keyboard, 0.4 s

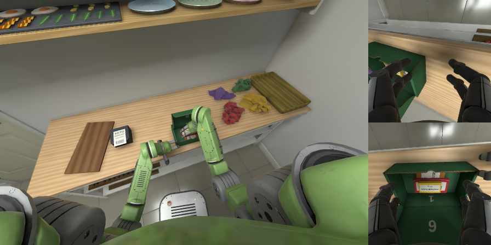R 60 679 398, -7 97 24, -96 0 -29, 126, tips 18 -74 146, 18 74 146, -18 74 147, -18 -74 146. L -88 742 314, 28 87 42, -88 40 -25, 74, tips 18 45 147, 18 -45 147, -18 -46 146, -18 45 146. Base. Camera 1665, 0 82 57, 100 0 0

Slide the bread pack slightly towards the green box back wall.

R> x3 thumb 0 6 0 index 0 -4 0 middle 0 4 -2 ring 0 -4 -2
